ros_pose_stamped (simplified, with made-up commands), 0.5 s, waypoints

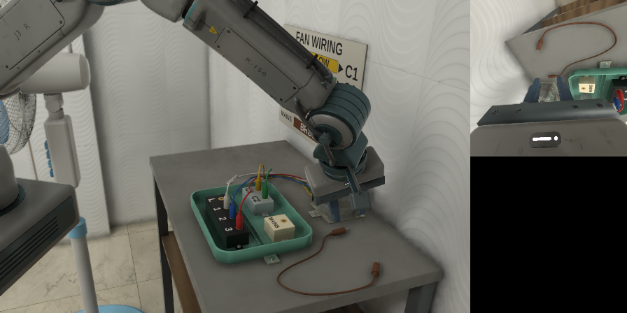R 197 -640 118, 44 -16 -89, -30 90 -31, 33. Base. Camera -452 -598 491, 89 22 -40, 24 -97 0
pose: {position: {x: 0.1966, y: -0.6404, z: 0.1185}, orientation: {x: -0.184, y: 0.953, z: -0.121, w: 0.206}}
gripper: {position: 0.0333}
base: {forward: 0.0000, left: 0.0000, turn_left: 0.000}

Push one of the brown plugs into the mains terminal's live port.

pose: {position: {x: 0.1883, y: -0.6852, z: 0.0751}, orientation: {x: -0.033, y: 0.948, z: -0.069, w: 0.309}}
base: {forward: -0.0001, left: 0.0000, turn_left: 0.000}
